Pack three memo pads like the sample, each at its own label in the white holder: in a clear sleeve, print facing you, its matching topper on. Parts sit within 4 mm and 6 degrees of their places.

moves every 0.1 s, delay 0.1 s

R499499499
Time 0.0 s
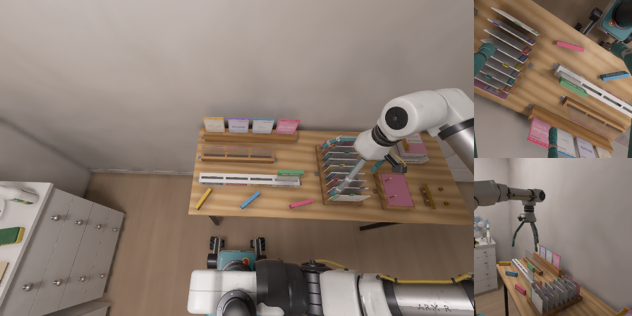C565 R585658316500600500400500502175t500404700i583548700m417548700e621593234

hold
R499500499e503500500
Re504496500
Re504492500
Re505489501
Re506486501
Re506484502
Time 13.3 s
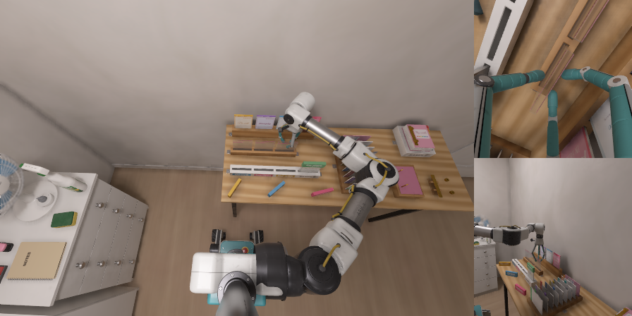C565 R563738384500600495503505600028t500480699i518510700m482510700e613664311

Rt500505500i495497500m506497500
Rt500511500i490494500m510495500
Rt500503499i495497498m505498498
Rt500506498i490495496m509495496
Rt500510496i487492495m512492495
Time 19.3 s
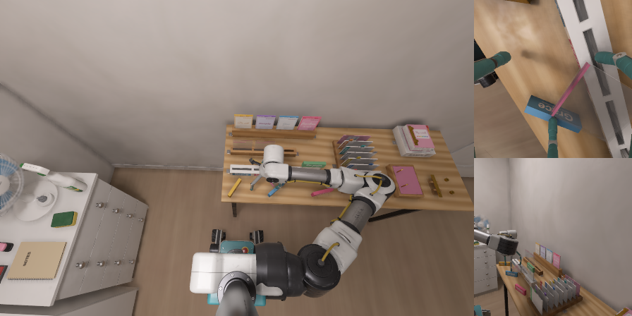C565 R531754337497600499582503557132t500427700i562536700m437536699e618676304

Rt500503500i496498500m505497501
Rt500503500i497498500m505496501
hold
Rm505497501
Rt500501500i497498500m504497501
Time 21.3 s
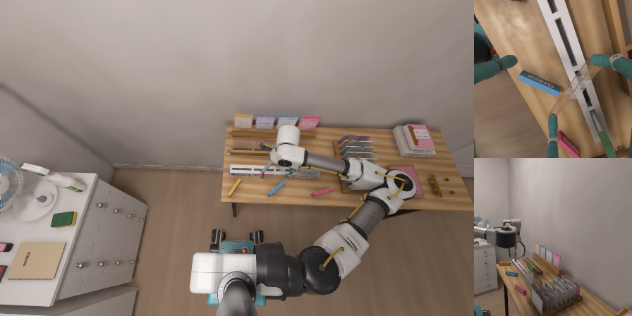C565 R541728343497600499582503557116t500436700i557533699m444532699e623662301

R500471500i494498501m505499500
R499474499
R498482499
hold
Ri494499500m506499500
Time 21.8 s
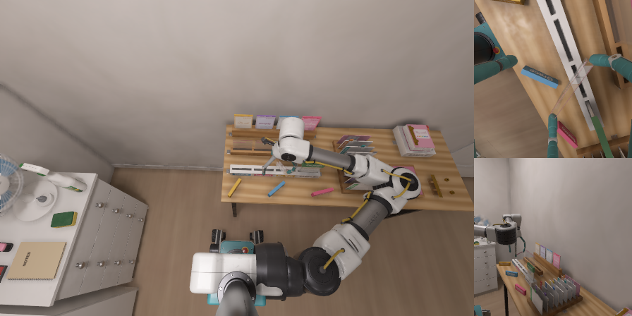C565 R541719344497600499582503557116t500436700i556532700m444532699e623658301

R499498499i493499500
hold
hold
Rm507498501
hold
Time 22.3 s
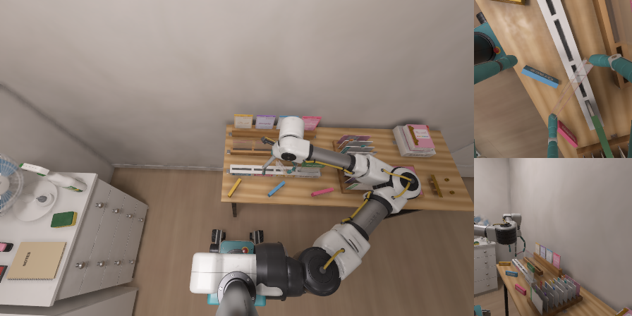C565 R541719344497600499582503557116t500436700i556532700m443532699e623658301

Ri493499500
R497499500m508499501
R492499503500499500500
R489499505499497500500m508499500
R488500506498492501500i492499500
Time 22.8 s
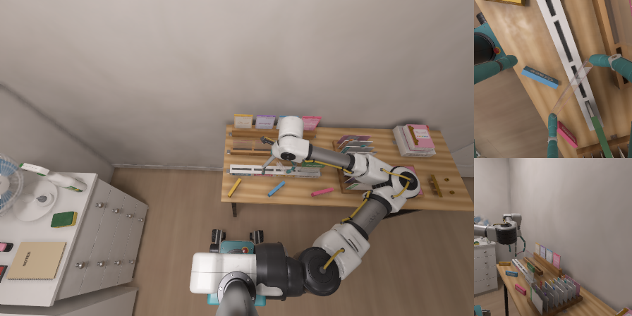C565 R540719344497600499582503558116t500436700i556532699m444532700e622658302

R490500505497488502500
R492500504496484503500m508499500
R493499503496482503500e497499504
R494500503495481503500m509498500
R495500503495480503500
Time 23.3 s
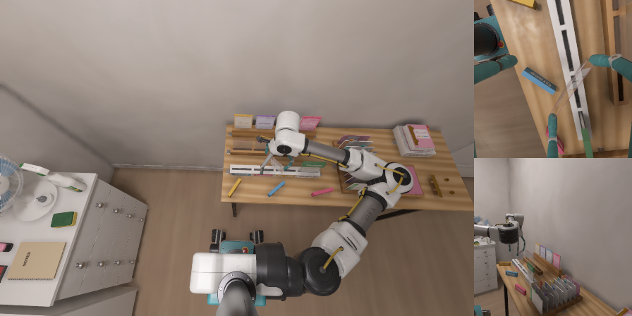C565 R536719346494600492567510573115t500436700i556532699m444532700e619658306

R495500502495481503500i491499500
R495500502496481503500m509499500
R495500502496481503500
R495500502496481503500
R495501502496480503500i490498500
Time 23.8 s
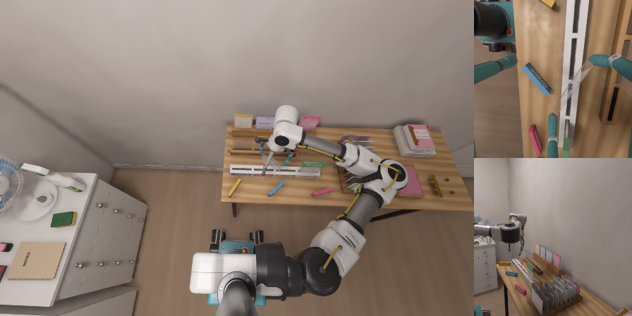C565 R535720347493598484545518588115t500436700i556532699m444532699e616659309

R495501502496481502500
R495502502495481502500m510499500
R495502502495481502500
R495503502495481503500
R496504502496483503500
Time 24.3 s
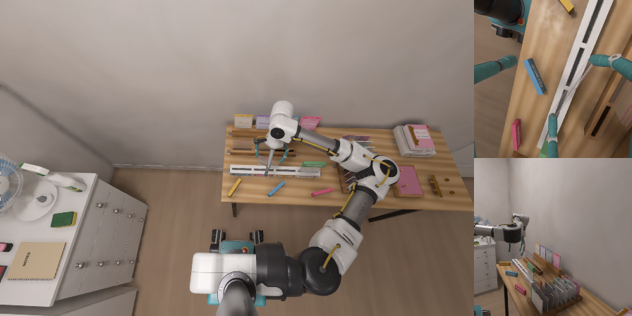C565 R533721347496597475519525595115t500436700i556532699m444532699e611660313

R496506501497485503500
R497506501498488502500i490499501m511498500
hold
hold
Ri489498500
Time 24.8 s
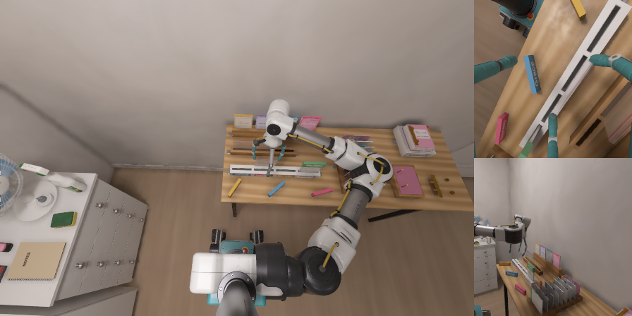C565 R533723348497596472504528596115t500436700i556532700m444532699e609662315

hold
Ri488498500
hold
R499499497
R499500496
R499502494i488498500
R499503493m511499501
